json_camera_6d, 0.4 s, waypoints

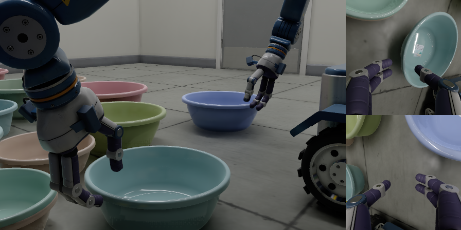R 235 -42 1000, -44 90 -2, 56 29 78, 50, tips 0 -35 145, 12 33 146, -12 33 146. L -101 92 486, 23 78 58, 46 -62 64, 45, tips 0 32 146, 12 -31 147, -12 -31 147. Camera 330, 0 -97 -23
{"right": {"position": [0.235, -0.042, 1.000], "rotation": [-0.703, -0.334, 0.628, 0.556, 0.293, 0.778], "gripper": 0.050, "thumb": [0.000, -0.035, 0.145], "index": [0.012, 0.033, 0.146], "middle": [-0.012, 0.033, 0.146]}, "left": {"position": [-0.101, 0.092, 0.486], "rotation": [-0.856, -0.121, 0.503, 0.462, -0.617, 0.637], "gripper": 0.045, "thumb": [0.000, 0.032, 0.146], "index": [0.012, -0.031, 0.147], "middle": [-0.012, -0.031, 0.147]}}

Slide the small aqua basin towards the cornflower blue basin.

{"right": {"position": [0.235, -0.042, 1.000], "rotation": [-0.703, -0.334, 0.628, 0.556, 0.293, 0.778], "gripper": 0.050, "thumb": [0.000, -0.035, 0.145], "index": [0.012, 0.033, 0.146], "middle": [-0.012, 0.033, 0.146]}, "left": {"position": [-0.097, 0.107, 0.497], "rotation": [-0.856, -0.121, 0.503, 0.462, -0.617, 0.637], "gripper": 0.033, "thumb": [0.000, 0.025, 0.146], "index": [0.012, -0.024, 0.147], "middle": [-0.012, -0.024, 0.147]}}
